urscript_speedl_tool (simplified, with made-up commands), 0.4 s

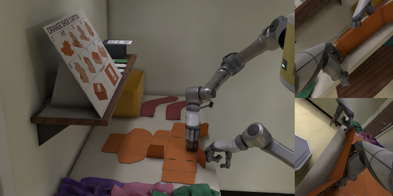R 228 787 1497, -2 100 -1, -16 -1 -99, 98, tips 9 -8 133, 25 108 135, 6 105 133, -11 109 131. L 292 781 1293, -23 97 8, 93 25 -28, 27, tips 15 -21 122, 17 -80 123, 7 -47 80, -11 -44 72. Base. Camera 803, 0 35 94, 100 -1 0

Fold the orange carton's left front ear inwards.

right: speedl(in_tool([-0.001, 0.000, 0.001, 0.00, 0.00, 0.00]), a=5)
right: rq_move(8)
right: set_thumb([0.000, 0.000, 0.000])
right: set_index([0.000, 0.000, 0.000])
right: set_middle([0.004, 0.009, 0.003])
right: set_ring([0.000, 0.000, 0.000])
left: speedl(in_tool([-0.031, -0.076, 0.013, 0.06, 0.00, 0.00]), a=5)
left: rq_move(188)
left: set_thumb([0.000, 0.000, 0.000])
left: set_index([0.000, 0.000, 0.000])
left: set_middle([0.000, 0.000, 0.000])
left: set_ring([0.000, 0.000, 0.000])
set_base([0.000, 0.000, 0.000])
